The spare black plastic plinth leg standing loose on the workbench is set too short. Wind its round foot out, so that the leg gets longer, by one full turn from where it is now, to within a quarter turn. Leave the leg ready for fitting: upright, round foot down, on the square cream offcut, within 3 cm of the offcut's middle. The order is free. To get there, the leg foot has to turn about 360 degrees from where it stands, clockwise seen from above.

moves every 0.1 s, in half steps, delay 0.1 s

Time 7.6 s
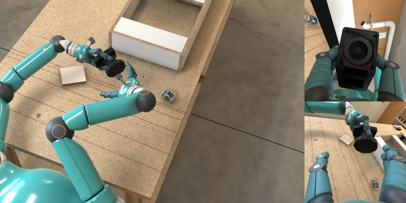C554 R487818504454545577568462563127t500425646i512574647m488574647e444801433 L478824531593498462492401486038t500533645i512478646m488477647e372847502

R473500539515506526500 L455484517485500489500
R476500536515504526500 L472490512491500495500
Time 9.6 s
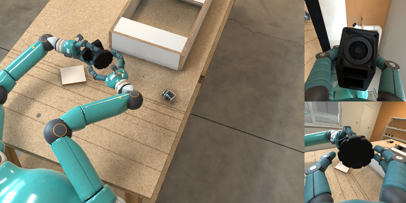C554 R474818526449508586583479552092t500443646i512551647m488551647e441807435 L467820535592486463484401499038t500533645i512478646m488477647e367849502

R500500500t500508500i500489500m500495500
Rt500508500i500502500m500503500
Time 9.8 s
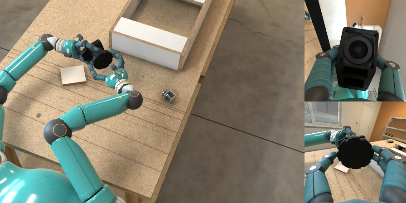C554 R475818526449508586583479551083t500447646i512546647m488547647e441807435 L467820535592486463484401499038t500533645i512478646m488477647e367849502

Rt500509500m500504500 L500498500499500498500
Ri500490499m500490499
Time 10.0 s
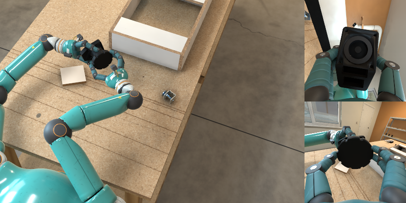C554 R475818527449508586583479551081t500450646i512547647m488548647e441807435 L467820535592486463484401499038t500533645i512478646m488477647e367849502

Rt500518499i500476497m500478498
Rt500528496i500467495m500470496
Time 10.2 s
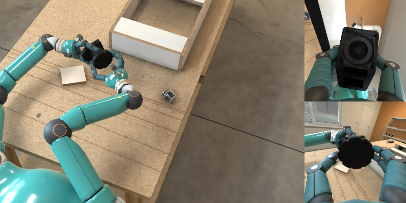C554 R474818527449508586583479551079t500452646i512547647m488548646e441807435 L467820535592485463484401499038t500533645i512478646m488477647e367849502

Rt500530496i500471496m500474497
Rt500534494i500469495m500472496
Ri500470495
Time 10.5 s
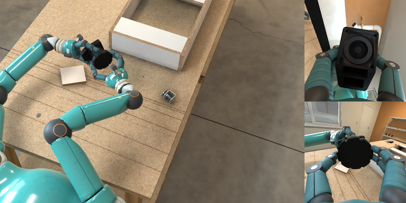C554 R475818527449508586583479551076t500451646i512544646m488545646e441807435 L467820535592485463484401499038t500533645i512478646m488477647e367849502

hold
R499502498503498497500
R499502498514496477500 L500498500499500503500
R500500500528496453500 L501500502496500506500
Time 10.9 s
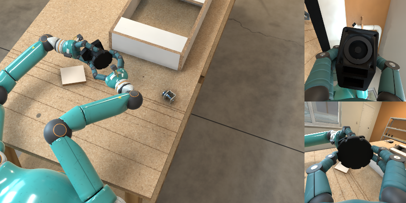C554 R475818527449507586583478551076t500451646i512544646m488545646e441807436 L467820535592485463484401499038t500533645i512478646m488477647e367849502

R500500500542494430500e495514504 L501500502495500509500
R499502498551492415500e500500500 L500500500493500509500
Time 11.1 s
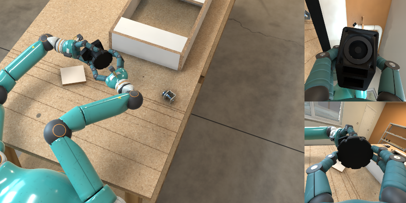C554 R475818527449508586577460550076t500451646i512544646m488545646e441809436 L467820535592487463486401500038t500533645i512478646m488477647e367848502

R499500498555490409500e502496499 L502498499493500509500
R502500499557490409500e501502502 L503500501495500509500
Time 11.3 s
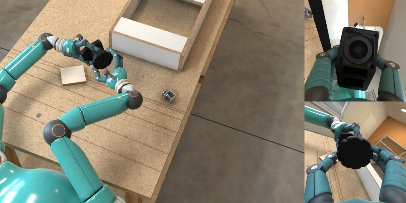C554 R474818526449508586559430541076t500451646i512544646m488545646e440809436 L467820535592489463489401503038t500533645i512478646m488477647e366847502

R500500500556490407500e501502502 L501498502495500509500
R500500500556490407500e500500500 L501500502494500511500
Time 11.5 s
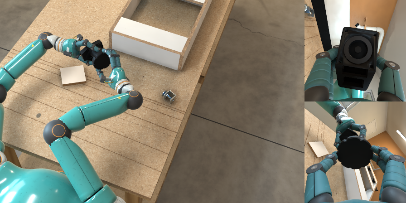C554 R475818526449508586529408526076t500451646i512544646m488545646e441810437 L467820535592491463492400504038t500533645i512478646m488477647e367846502

R499498498556490407500e499498498 L500498500494500511500
R501500497557490409500e499498498 L502500499493502509500
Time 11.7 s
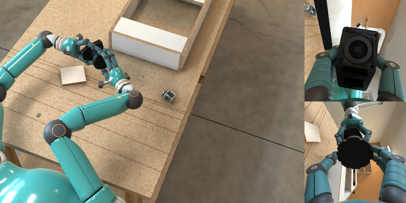C554 R475818526449508586495400507076t500451646i512544646m488545646e440810437 L467820535593494463496400506038t500533645i512478646m488477647e367844502

R499498498559490408500e499498498 L503498501493502509500
R500500500558492406500e497500497 L503498501494500511500
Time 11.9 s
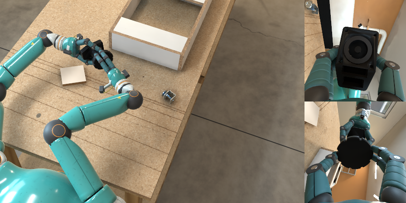C554 R475818526449508585462409486076t500451646i512544646m488545646e440810436 L467820535592496462500400509038t500533645i512478646m488477647e367843502

R500498500556492407500e497502499 L500498500496500510500
R499498498557490409500e500500500 L500498500495500509500
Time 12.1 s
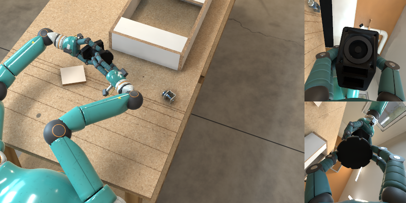C554 R475819526449508586434432468076t500451646i512543647m488544647e440809436 L468820535592499462504401511038t500533645i512478646m488477647e368841502

R499498498557490409500e502496499 L501498502493500509500
R500500500556490407500e499498498 L501498502494500511500
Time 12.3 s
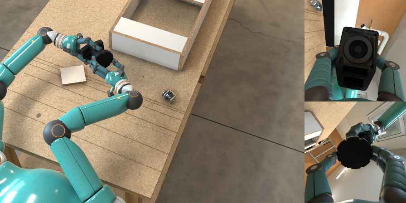C554 R475818526449508586418466455076t500451646i512543647m488544647e440810436 L467820535592501462507401513038t500533645i512478646m488477647e368840502

R499498498558490406500e500500500 L500496500494500511500
R499500498559490408500e500500500 L500498500494500511500
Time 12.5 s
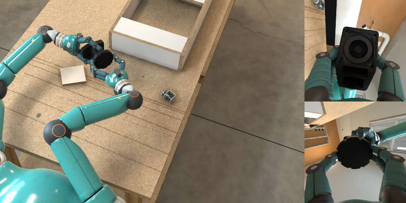C554 R475818526449508586414505449076t500451646i512543647m488544647e440809436 L467819535592504461511402515038t500533645i512478646m488477647e369838502

R499498498557492409500e499498498 L500496500495500509500
R499500498557492409500e497500497 L500498500495500509500
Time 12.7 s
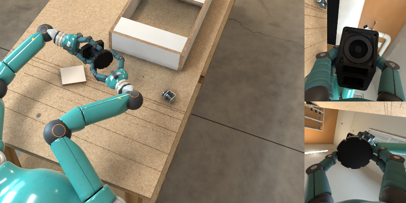C554 R475818526449508586425544451076t500451646i512543647m488544647e440809436 L467819535592507461515403517038t500533645i512478646m488477647e369837502

R499498498556490407500e497502499 L498498501493500509500
R499500498556490407500e500500500 L498498501494500511500
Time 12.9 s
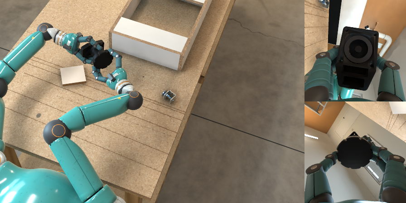C554 R475818526450508586446575462076t500451646i512543647m488544647e440809436 L467819535591509460518403519038t500533645i512478646m488477646e370835502

R499498498559490408500e500500500 L500496500494500511500
R499498498559490408500e500500500 L500496500493500509500
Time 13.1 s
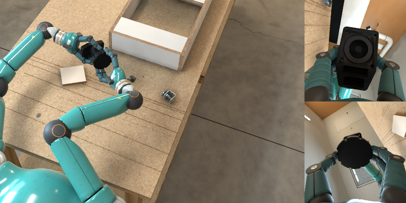C554 R475819526449508586478595478076t500451646i512543647m488544647e440809436 L467819535591512460522405521038t500533645i512478646m488477647e370834502

R499502498557490409500e498504501 L500500500493500509500
R499500498557490409500e497500499 L498498501493500509500
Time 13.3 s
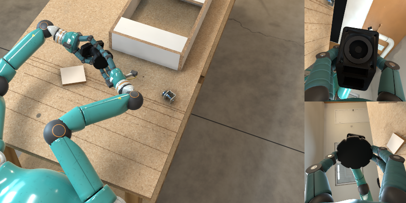C554 R475818526449508586512599498076t500451646i512543647m488544647e441809436 L467819535590515459526406523038t500533645i512478646m488477647e371833502

R499502498557490409500e500500500 L500500500493498509500
R499500498556490411500e500500500 L501498502495498509500
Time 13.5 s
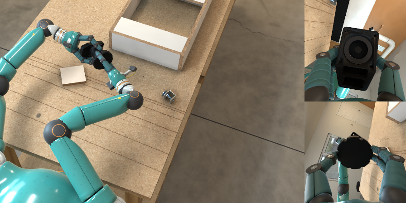C554 R475818526449508586544588518076t500451646i512543647m488544647e441810436 L466819535589517458529408525038t500533645i512478646m488477647e372831501

R499502498545492427500e498504501 L499498503494500507500
R499498498534494447500e497500499 L501496502495500504500
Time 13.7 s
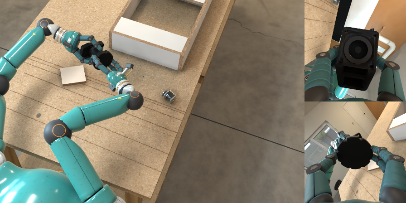C554 R475818526449508586569563535076t500451646i512543647m488544647e441810437 L467819535589520458533409527038t500533645i512478646m488477647e373831501

R499502498518496471500
hold
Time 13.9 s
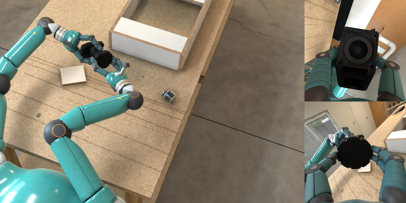C554 R475818526449507586579542544076t500451646i512543647m488544647e441810437 L466819535588520457534410528038t500533645i512478646m488477647e374830501

hold
R497502499500500500500 Lt500471490i500525490m500527489
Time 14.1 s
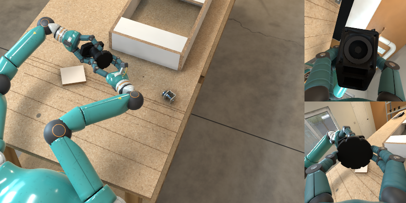C554 R475818526449507586581537545076t500451646i512543647m488544647e441810437 L467819535588521457535411528038t500533645i512478646m488477647e374830501

hold
Rt500526497i500478497m500480498
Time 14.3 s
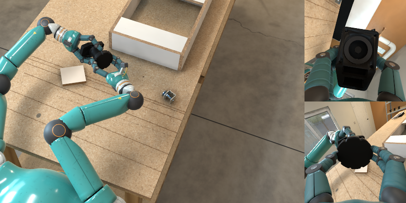C554 R475818526449507586581537545076t500451646i512543647m488544647e440810437 L467819535588521457535411528038t500533645i512478646m488477647e374830501

Rt500509500i500492500m500493500
Rt500499500i500501500m500501500
Rt500498500i500502500m500502500
Rt500496500i500502500m500502500 L500496500
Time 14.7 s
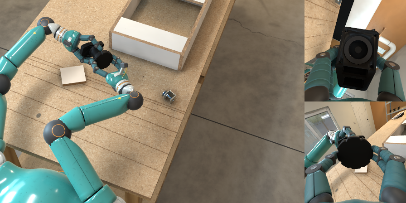C554 R475818526449507586581537545080t500450646i512546647m488546647e440810437 L466819535588521457535411528038t500533645i512478646m488477646e374830501

Rt500496500i500503500m500503500 L500496500500500500500
Rt500489500i500513500m500513500 L500498500
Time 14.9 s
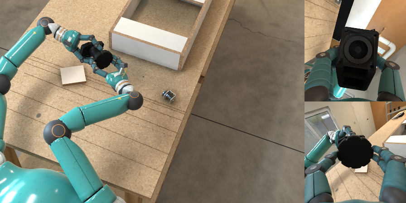C554 R475818526449507586581537545083t500448646i512547647m488548647e440810437 L466819535588521458535411529038t500533645i512478646m488477647e374830501

Rt500488500i500520499m500516500
Ri500515500m500512500
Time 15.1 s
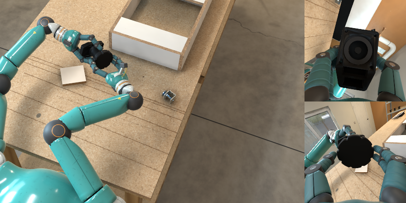C554 R475818526449507586581537545095t500442646i512554647m488554647e440810437 L466819535588521457535411528038t500533645i512478646m488477647e374829501

Ri500506500
hold
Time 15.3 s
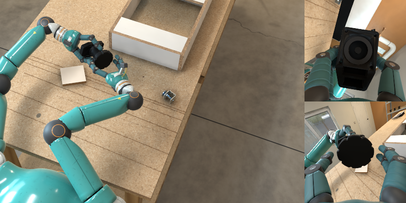C554 R475818526449507586581537545111t500436646i512565647m488562647e440810437 L467819535588521457535411529038t500533645i512478646m488477647e374829501

Rt500500499i500498500
R503500497
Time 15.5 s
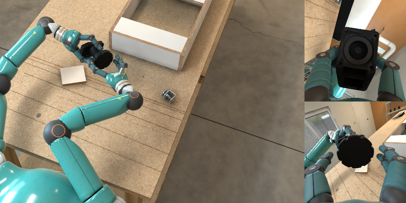C554 R475818526449507586581537545111t500436646i512564647m488562647e440810437 L466819535588521457535411529038t500533645i512478646m488477647e374829501

R509498485 L497500503503500503500
R515496474 L492500508509500505500
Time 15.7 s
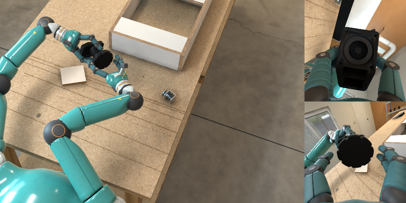C554 R475819525449507586581537545110t500436645i512563647m488562647e440810437 L466819535588521458535411528038t500533645i512478646m488477647e374829501

R523490458e504484494 L489500511516500508500
R528488447t500500501e508476492 L487504514523500514500
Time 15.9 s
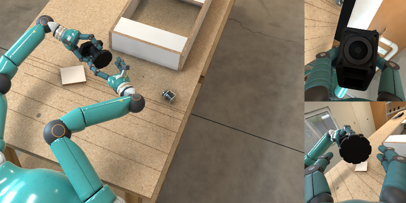C554 R477818522449507586581537545110t500436645i512563647m488562647e440810436 L465819536588525459537410525038t500533645i512478646m488477647e375828501

R528482443 L484506518527500517500
R528478443 L480508519530500520500
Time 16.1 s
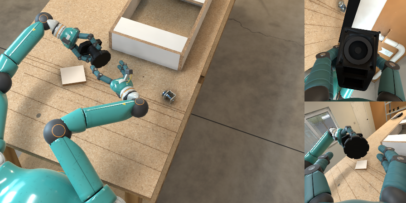C554 R480816516449507586581537545110t500436645i512563647m488562647e441807436 L464820538586533461542411516038t500533645i512478646m488477647e376826501

R526476443 L474514522533500521500
R521472446 L473516522532500519500
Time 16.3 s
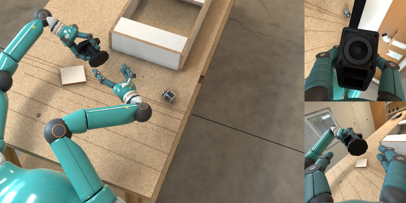C554 R483814510449507586581537545110t500436646i512563647m488562647e442805435 L462822540583544466549413506038t500533645i512478646m488477647e377823500

R517470452 L469520524532500519500
R513472460e507474486 L468522522532500519500
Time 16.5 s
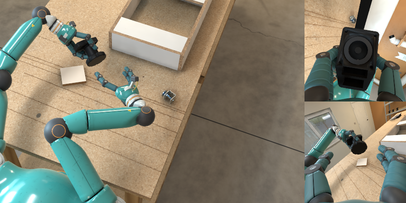C554 R485811504449507586581537545110t500436646i512563647m488562647e442803434 L459824543580553472554416496038t500533645i512478646m488477647e377820499

R509478470 L468526522533500521500
R506484478 L468530522533498521500
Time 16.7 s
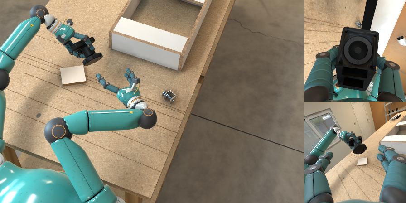C554 R487808500449507586581537545110t500436646i512563647m488562647e443800432 L455827545576562479560421486038t500533645i512478646m488477647e375818498

R503490488 L466532523532500519500
L465534521532500519500
